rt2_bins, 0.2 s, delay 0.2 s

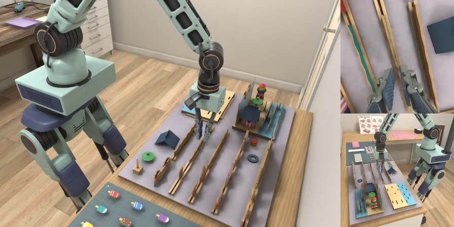R 505 87 69, 0 0 -100, -100 0 0, 14. Base. Camera 718 -564 662, -37 71 -60, 88 47 1

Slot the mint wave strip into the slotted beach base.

0 128 127 120 128 128 128 230 128 128 128
